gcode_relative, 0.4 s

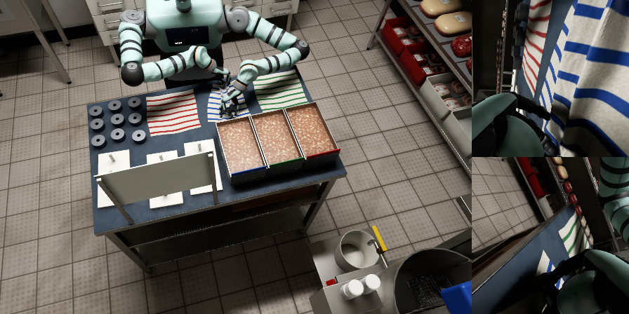R 319 144 863, 30 6 -95, -13 99 2, 0, tips 19 50 93, 18 56 105, 5 25 97. L 482 156 861, 55 5 -84, -13 99 -3, 31, tips 9 -17 105, 16 -82 105, 3 -38 106. Base. Camera 1399 67 2075, -50 6 -87, 12 99 0

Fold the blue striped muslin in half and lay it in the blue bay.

T2 G91 G1 X0.3 Y-0.3 Z0.8 A0.0 B0.0 C0.0 S10.0
T2 M100 (thumb) 0.1 -5.6 -0.3
